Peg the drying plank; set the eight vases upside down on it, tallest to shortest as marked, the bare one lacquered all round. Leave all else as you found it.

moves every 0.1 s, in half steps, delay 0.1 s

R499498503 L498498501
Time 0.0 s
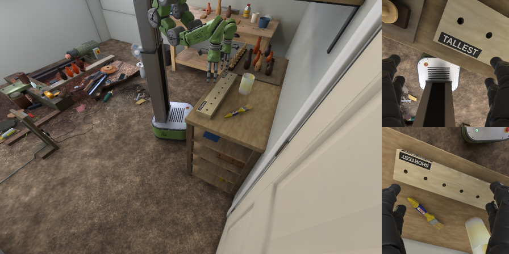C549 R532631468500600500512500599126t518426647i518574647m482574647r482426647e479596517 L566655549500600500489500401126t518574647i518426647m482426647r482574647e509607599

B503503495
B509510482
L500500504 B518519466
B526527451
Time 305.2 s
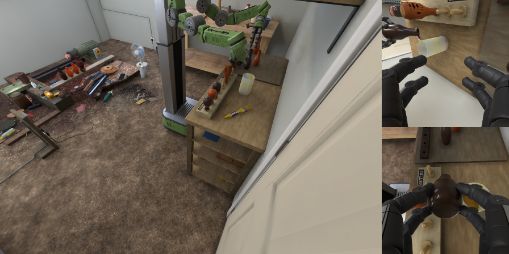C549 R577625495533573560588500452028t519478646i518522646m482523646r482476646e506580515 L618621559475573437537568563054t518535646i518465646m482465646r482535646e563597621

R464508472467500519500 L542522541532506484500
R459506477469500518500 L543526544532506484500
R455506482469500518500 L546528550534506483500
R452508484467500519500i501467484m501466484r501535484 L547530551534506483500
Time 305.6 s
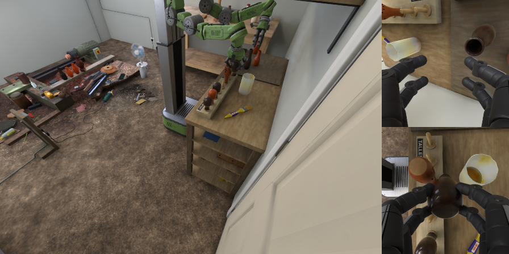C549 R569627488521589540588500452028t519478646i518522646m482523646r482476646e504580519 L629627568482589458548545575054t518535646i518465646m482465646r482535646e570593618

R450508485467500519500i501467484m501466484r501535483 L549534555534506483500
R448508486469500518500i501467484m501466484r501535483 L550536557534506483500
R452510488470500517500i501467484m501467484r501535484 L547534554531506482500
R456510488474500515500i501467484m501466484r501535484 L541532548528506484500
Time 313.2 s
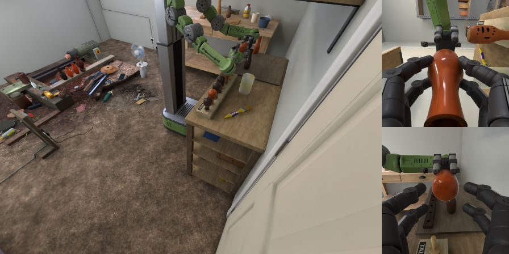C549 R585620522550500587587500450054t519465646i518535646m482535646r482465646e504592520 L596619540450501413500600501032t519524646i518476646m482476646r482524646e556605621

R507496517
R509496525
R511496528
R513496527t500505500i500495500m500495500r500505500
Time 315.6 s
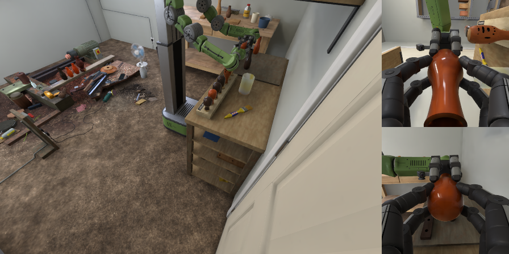C549 R591619533550500587587500450028t519478646i518522646m482524646r482477646e504593525 L596619540450501413500600501037t519527646i518473646m482473646r482527646e556606621

R494498494 L502498508t500509500i500491500m500491500r500509500
R486498480 L510498522t500510500i500488500m500488500r500513500
R479498466 L518498536t500504500i500495500m500495500r500505500
R474498457498500501500 L528498549502500499500
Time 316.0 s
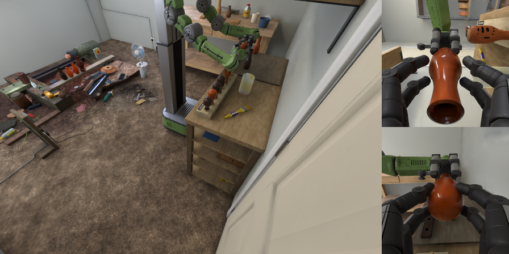C549 R590618531550500587587500450028t519478646i518522646m482524646r482477646e504593524 L597619542450501413500600501052t519534646i518466647m482466646r482534646e556605622

R476498458493500504500 L534500561509500495500
R484498468484500509500 L540502571521498488500
R488498475476500514500 L544506578529498486500
R489500472469498515500 L548508581532500484500
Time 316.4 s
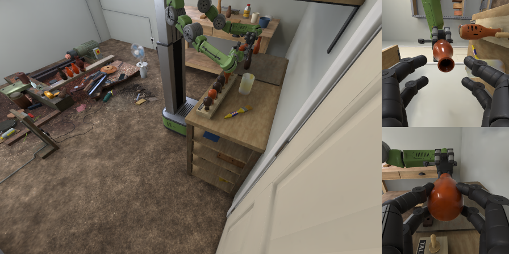C549 R586619522550507586586500450028t519478646i518522646m482524646r482477646e503591521 L604619555451509413504600508053t519534646i518465647m482465646r482535646e560604625

R492500465468498516500 L550508584533500481500
R495500464467500519500 L552508583533500481500
R494504465467500519500 L552510583534500483500t499500500
R493504463467500519500e504492495 L552510583534498483500e537450516
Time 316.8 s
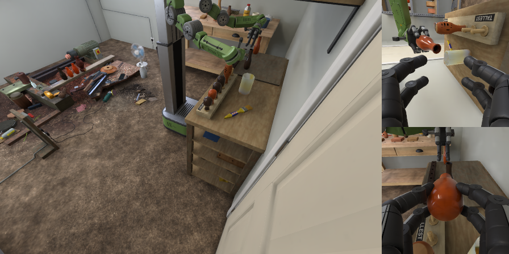C549 R584620514547533582587500450028t519478646i518522646m482524646r482477646e503587520 L616622573455535418516594531053t519534646i518465647m482465646r482535646e567598629

R491504464467500519500e504502495 L550508584533498481500e533444518
R489506465467498519500 L547508584535500480500
R486508464467498519500 L549508583536500482500
R486506464467500519500 L551508582534498483500
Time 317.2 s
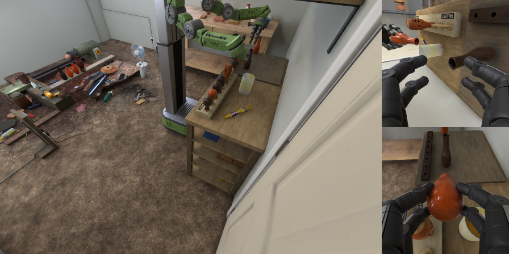C549 R582622506540559571587500451028t519478646i518522646m482524646r482477646e505586518 L627625592462560430527580553053t518534646i518465647m482465646r482535646e574587633

R485504465467500519500 L551508582533498481500
R481506467467498519500e507478505 L549510583535498480500
R479506471467500519500 L549510583536498482500
R475506475467500519500 L548508581534500483500
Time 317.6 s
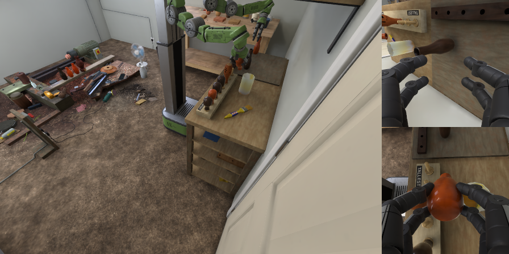C549 R579625497530579553587500451028t519478646i518522646m482524646r482477646e506583519 L639628610472580447536560571053t518534646i518465647m482465646r482535646e580583637

R469506478467498519500 L548508581533500481500
R466506485466498517500 L548510581535498480500
R461506492467500519500 L550510580535498480500
R455506502467500519500 L550510580535498480500
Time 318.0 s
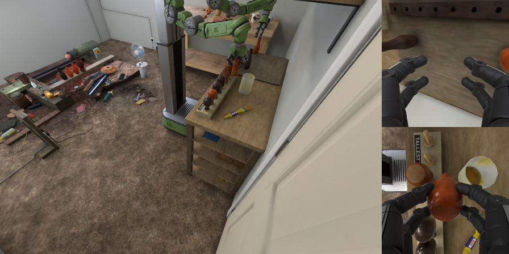C549 R573627492517593531588500452028t519478646i518522646m482524646r482477646e505583523 L651631629483593468541536584053t518534646i518465647m482465646r482535646e586585639

R454506512469500518500 L545508576533498481500
R454506519472500516500 L541508569530498483500
R460504518477498513500 L533506555524500486500
R468504513485498511500 L523504537519500489500
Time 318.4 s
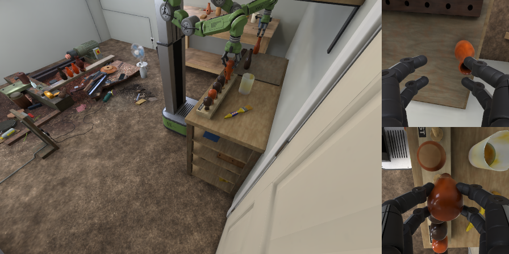C549 R563628493505600508587500451028t519478646i518522646m482524646r482477646e499586532 L662634647495599490543511590053t518534646i518465647m482465646r482535646e590587641

R481502506492500507500 L514500520512500493500
R492500502
hold
R497500499i501467485m501466484r501534484
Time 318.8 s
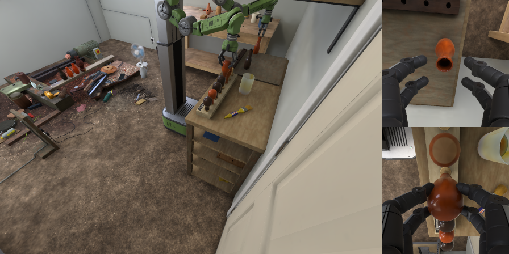C549 R559629495500600500588500452028t519478646i518522646m482524646r482477646e496587535 L666635653499600499543501590053t518534646i518465647m482465646r482535646e591587641

R497500499500500500500i501467485m501466484r501534484
Ri501467485m501466484r501534484
Ri501467485m501466484r501534484
Ri501467485m501466484r501534484
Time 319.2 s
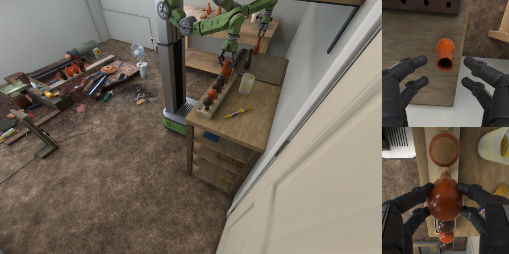C549 R559629495500600500588500452028t519478646i518522646m482524646r482477646e496587535 L666635652500600500543501590053t518534646i518465647m482465646r482535646e591587641

Ri501467485m501466484r501534484
R496498498i501467485m501466484r501534484 L496498498
Ri501467485m501466484r501534484
Ri501467485m501466484r501534484
